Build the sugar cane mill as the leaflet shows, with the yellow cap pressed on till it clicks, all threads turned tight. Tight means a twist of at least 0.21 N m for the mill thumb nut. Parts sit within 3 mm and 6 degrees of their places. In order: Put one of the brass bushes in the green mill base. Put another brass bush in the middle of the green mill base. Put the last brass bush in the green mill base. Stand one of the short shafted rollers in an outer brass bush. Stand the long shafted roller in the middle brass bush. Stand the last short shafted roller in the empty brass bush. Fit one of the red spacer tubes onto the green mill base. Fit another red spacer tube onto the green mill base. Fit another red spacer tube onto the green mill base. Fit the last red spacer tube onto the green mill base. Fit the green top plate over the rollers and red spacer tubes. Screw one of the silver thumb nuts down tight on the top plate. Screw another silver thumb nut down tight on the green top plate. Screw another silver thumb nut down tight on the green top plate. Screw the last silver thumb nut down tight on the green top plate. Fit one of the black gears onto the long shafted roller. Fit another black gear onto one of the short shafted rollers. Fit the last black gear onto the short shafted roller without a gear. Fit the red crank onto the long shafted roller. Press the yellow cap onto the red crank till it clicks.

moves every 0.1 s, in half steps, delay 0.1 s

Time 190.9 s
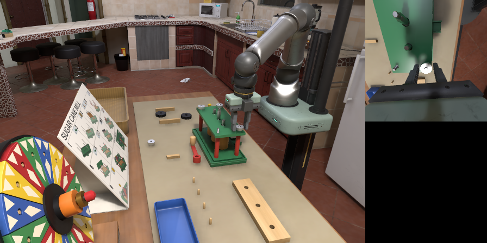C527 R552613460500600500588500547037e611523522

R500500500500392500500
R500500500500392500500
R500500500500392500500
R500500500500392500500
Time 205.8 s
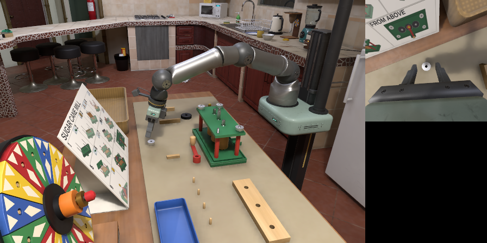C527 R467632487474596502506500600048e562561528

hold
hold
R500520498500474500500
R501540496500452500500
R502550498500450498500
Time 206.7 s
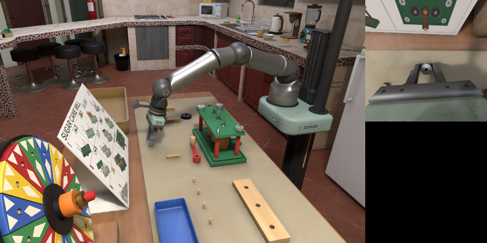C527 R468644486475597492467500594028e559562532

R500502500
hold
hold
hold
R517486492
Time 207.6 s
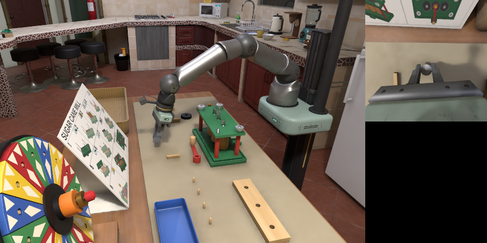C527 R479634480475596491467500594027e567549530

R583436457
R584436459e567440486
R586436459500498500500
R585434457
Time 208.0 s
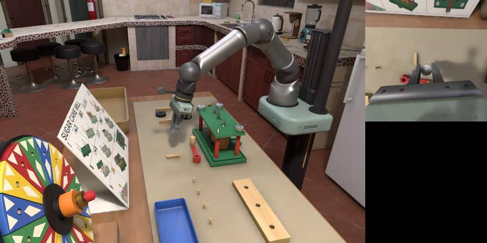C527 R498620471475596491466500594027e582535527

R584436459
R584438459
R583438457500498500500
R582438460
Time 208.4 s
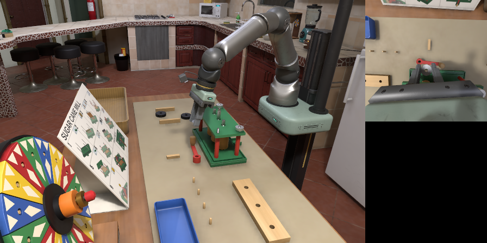C527 R517606462475596491465500594027e595526527

R576442462
R561458470
R542474479
R521488487
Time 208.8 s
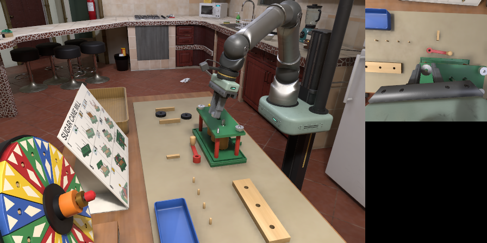C527 R530596455475596491465500594027e603522528

hold
R500500500
hold
hold
hold
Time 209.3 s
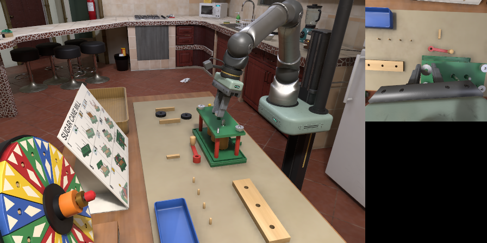C527 R531596455475596491465500594027e603522527

R500514500
R500528500
R502536500
R502534502
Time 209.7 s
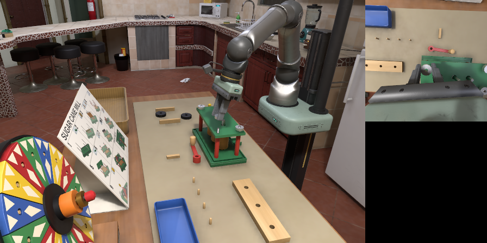C527 R531601455475596491465500594027e603522527

R502532502
R500530500
R500524500
R500518500
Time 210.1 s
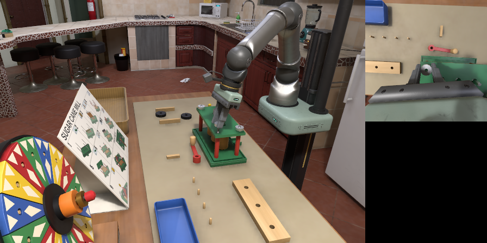C527 R531608455475596491465500594027e603524525

hold
R500502500
hold
hold
R500510500
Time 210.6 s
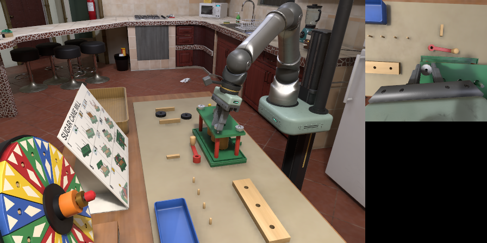C527 R531609455475596491465500594027e602524525

R500518500
R500514500
hold
R502500500
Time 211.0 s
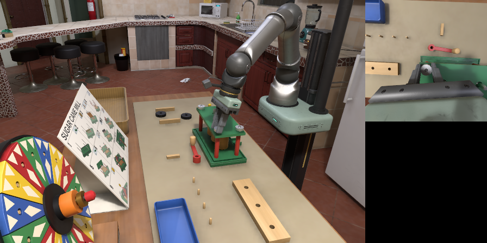C527 R531611455475596491465500594027e602524525

hold
R502500500500498500513
hold
hold
hold
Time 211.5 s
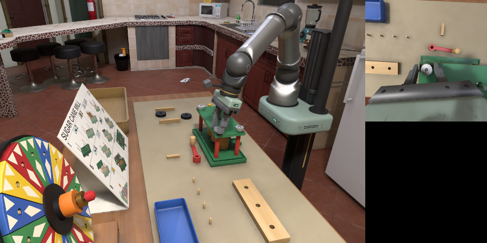C527 R531611455475596491464500593040e602524525

R500500500500498498500
R500500498500478498500
R500502498501452496500
R502502498503426496500
R504502498505408495500
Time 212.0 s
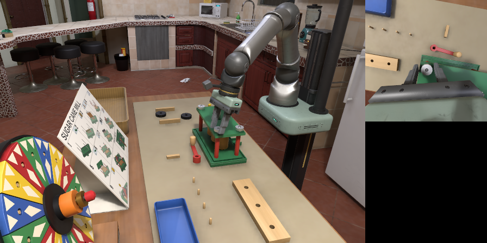C527 R532611455480597486442500581040e597524529

R506500499507400495500
R506500499509396495500
R504502500508396497500
R504502501508396499500
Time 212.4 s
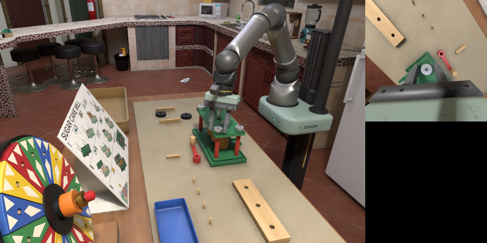C527 R533611454496598483402500518040e586527533

R502500504508396501500e467526496
R502500504508396503500
R502502502509396505500
R500502504507396505500
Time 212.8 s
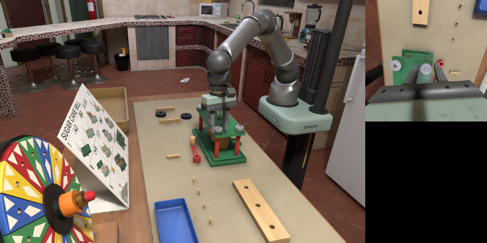C527 R533612455506599491418500443040e580533532

R498502502505396507500
R498500502503396508500
R498502502503398508500
R498500502501404508500
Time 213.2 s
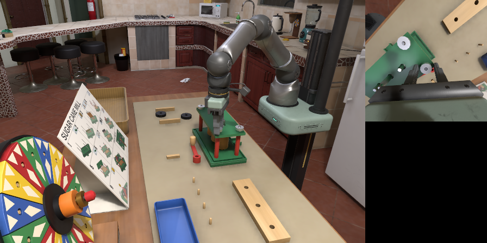C527 R533612456504600499483500401040e576536532

R498500500499424506500
R498500498499446504494
R500500498498472502500
R500500500500492502494
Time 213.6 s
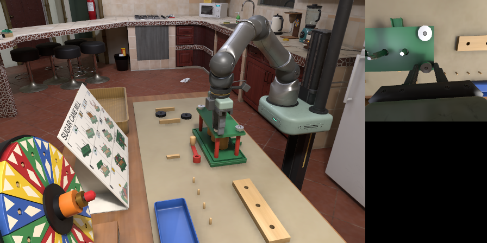C527 R533612456500600500534500406034e575536533

hold
R500500500500500500494
hold
R500500500500504500494
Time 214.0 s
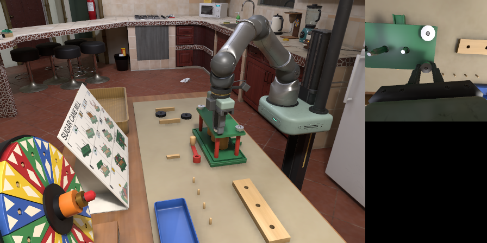C527 R533612456500600500535500406027e575536533

R500500500500528500500
R500500500500558500500
R500500500500586500500
R502500500500606500500
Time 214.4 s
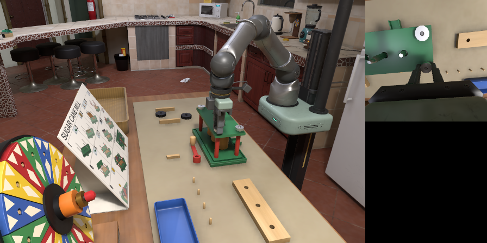C527 R533612456500600500505500400027e577535532

R502500500500614500500
R500500498500614500500
R500500498500614500500
R500500498500614500500
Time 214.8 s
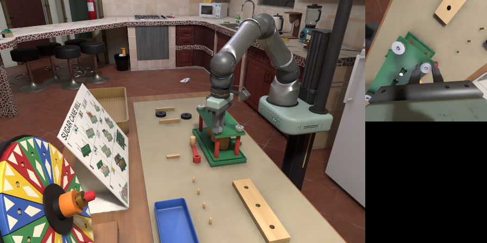C527 R533612456500600500428500431027e581534529

R500500498500616502500
R500500498500616502500
R500500496500614500500
R500500496500614502500
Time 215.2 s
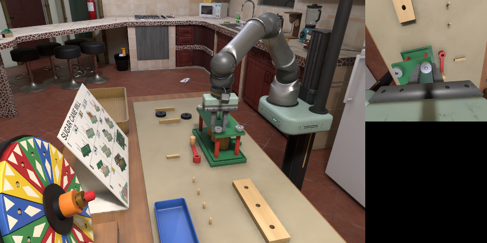C527 R533612456500600500401500511027e586533526

R498500496500616502500
R498500496500614502500
R498500496500614502500
R498500498500616502500e526502479
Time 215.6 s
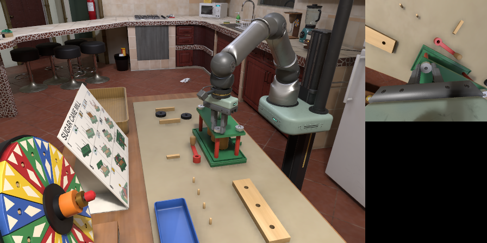C527 R533612456501600500444500583027e590533523

R498500498500616502500
R498500498500614502500
R496500499500614502500
R496500499500614502500
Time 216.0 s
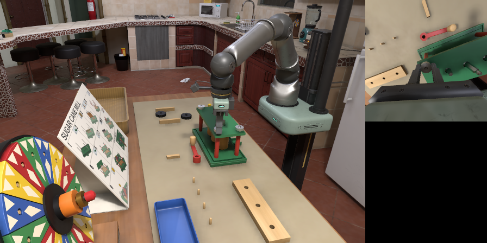C527 R533612456501600500528500596027e595534519

R498500500500614502500
R498500500500616502500
R498500500500616500500
R498500500500612500500
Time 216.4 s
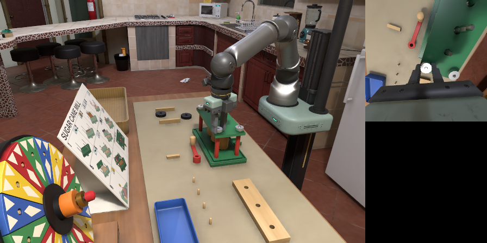C527 R533612456500600499592500539027e598535515

R498500500502600500500
R498500500502582500500
R500500500500548500500
hold
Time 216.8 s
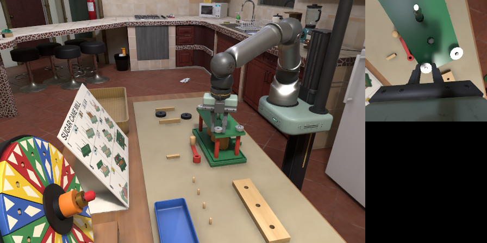C527 R533612456500600500596500473027e601536513

hold
hold
R500500500500500500510
hold
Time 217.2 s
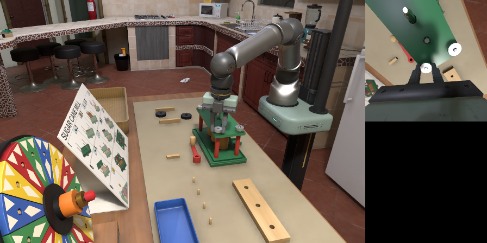C527 R533612456500600500595500470037e601536513

hold
hold
R500500500500484500500
R500500500500458500500
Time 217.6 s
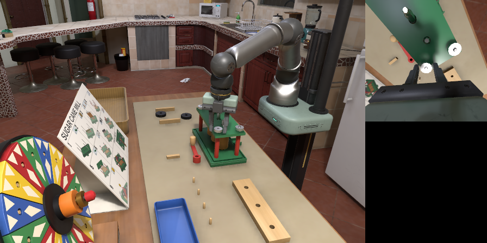C527 R533612456500600500597500474037e601536513

R500500502500432500500
R500500502500408500500
R500500500500394500500
R498500500500390500500e487496512
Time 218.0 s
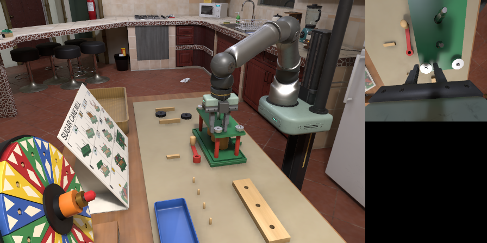C527 R533612456500600500588500548037e598535516

R500500500500390500500
R500500500500392500500
R500500500500392500500
R500500500500390500500
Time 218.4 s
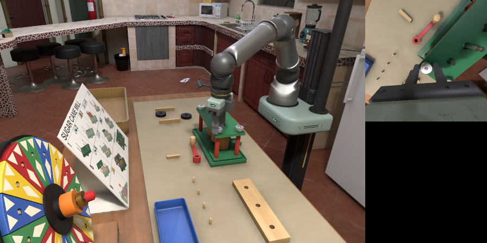C527 R533612456500600500534500594037e594534519

R500500500500390500500
R500500500500390500500
R500500500500392500500
R500500500500392500500
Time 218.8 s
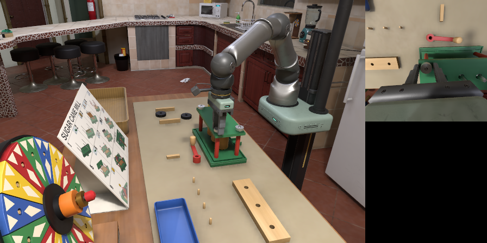C527 R533612456500600500453500588037e590533522

R500500500500390500500
R500500500500390500500
R500500500500390500500
R500500500502392500500
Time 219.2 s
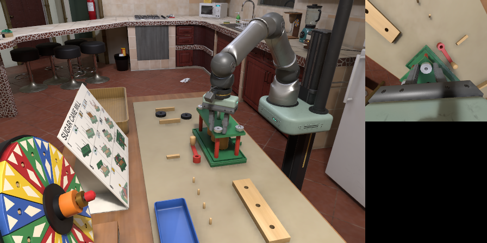C527 R533612456500600500403500524037e586533526

R500500500502392500500
R500500500500390500500
R500500500500392500500
R500500500500392500500
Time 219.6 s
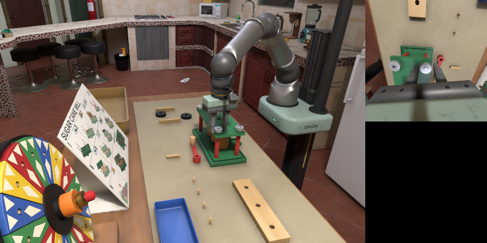C527 R533612456500600500417500445037e582534529

R500500500500398498500
R500500502500412498500
R500502500500438500494
R500502500500472500500
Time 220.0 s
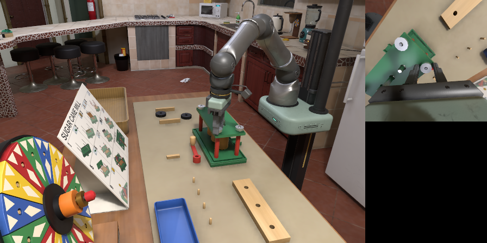C527 R533612456500600500467500406031e578535531

R500500500500494500494
hold
R498500498500500500494
hold
R498500498500516500500
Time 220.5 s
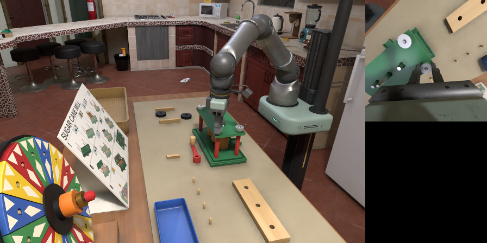C527 R533612456500600500470500405027e578535531

R498500500500542500500
R498500500500568502500
R498500498500590502500e524492485
R498500498500604500500
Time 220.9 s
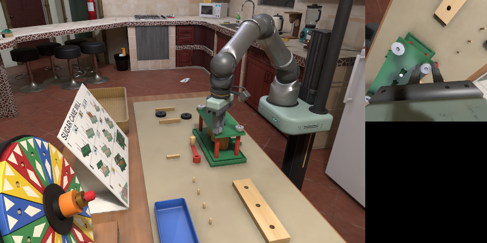C527 R533612456500600500430500429027e581534529

R498500498500606502500
R498500500500606502500
R498500500500608500500
R498500500500608502500
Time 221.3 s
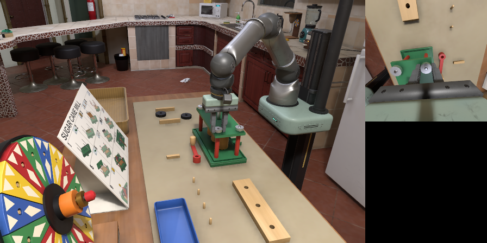C527 R533612456501600500400501502027e585533526

R500500498500608502500
R500500498500606500500
R498500498500606500500
R498500500500606502500
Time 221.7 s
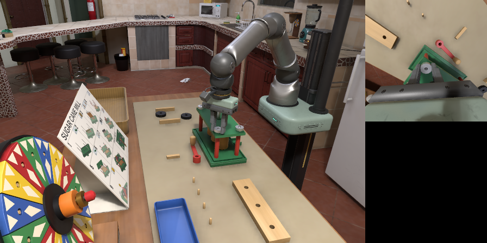C527 R533612456500600500433500574027e589533523

R500500500500606502500
R500500498500606500500
R500500498500606500500
R500500498500606500500
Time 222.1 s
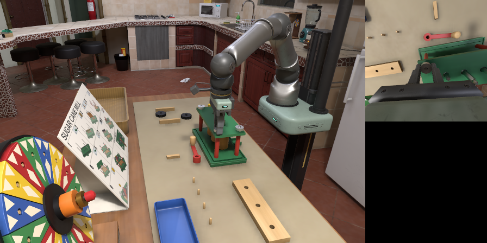C527 R533613456500600500507500600027e593533520

R500500498500606500500
R500500498500606500500
R500500498500606500500
R500500498500606500500e522512479
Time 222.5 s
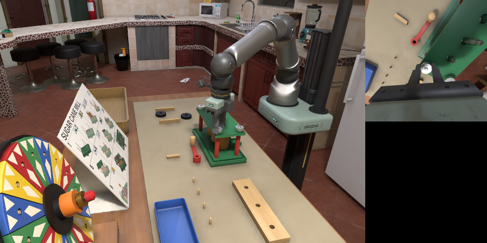C527 R533613456500600500577500564027e596534517

R500500498500606500500
R500500498500606500500
R500500498502606500500
R500498498500600500500
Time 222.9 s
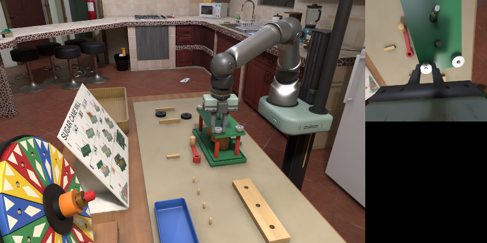C527 R533613456500600500599500488027e601537513

R500498498500586500500
R500498498500560500500
R500498498500528500500
hold
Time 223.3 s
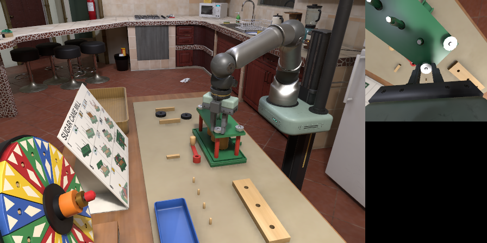C527 R533613456500600500584500445027e602538511

hold
R500498498500498500510
hold
hold
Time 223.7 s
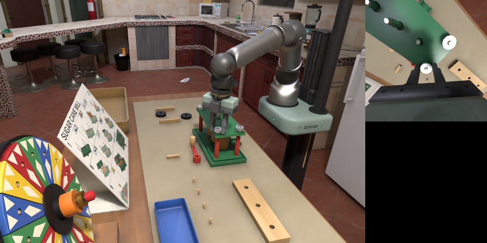C527 R533612456500600500584500445037e602538511

hold
R500502500500496500500
R500502500500472500500
R500500502500444500500
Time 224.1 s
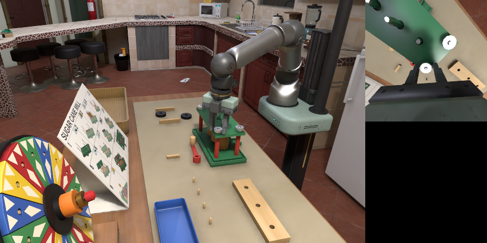C527 R533613455500600500588500453037e602538512

R498498502500418500500
R500500500500400500500
R500500500500394500500
R500500500500392500500
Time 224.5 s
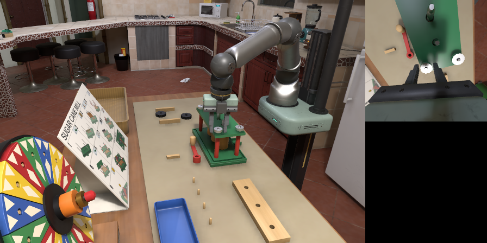C527 R533613456500600500598500522037e599536515

R500500500500392500500
R500500500500392500500
R500500500500392500500
R500500500500392500500
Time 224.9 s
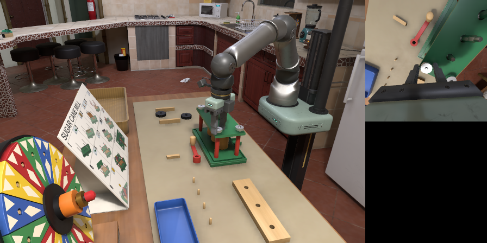C527 R533613456500600500541500591037e595534519

R500500500500392500500
R500500500500392500500e487498510
R500500500502392500500
R500500500502392500500
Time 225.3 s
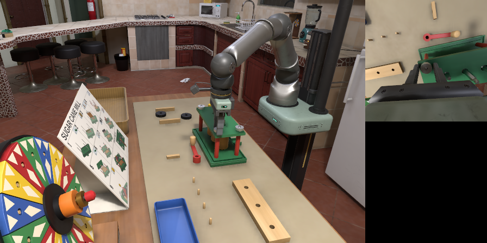C527 R533612456499600500470500595037e592533521

R500500500500392498500
R500500500500392498500
R500500500500392500500
R500500500500392500500
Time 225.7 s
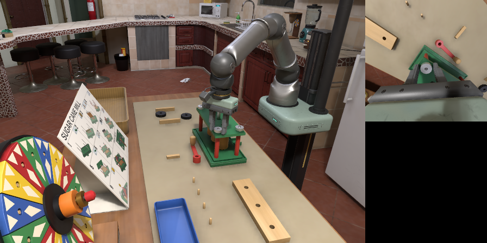C527 R533613456500600500410500543037e587533525

R500500500500392500500
R498500500500392500500
R500500500500392500500
R500500500500392500500
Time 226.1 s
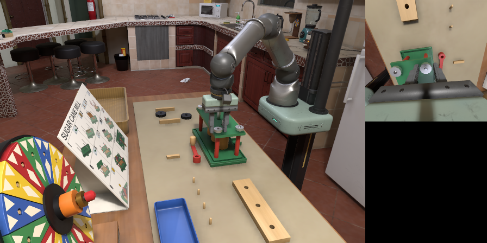C527 R533612456500600500407500462037e583534528

R500500500500392500500
R500500502500392500500
R500500502500392500500
R500500500500394500500
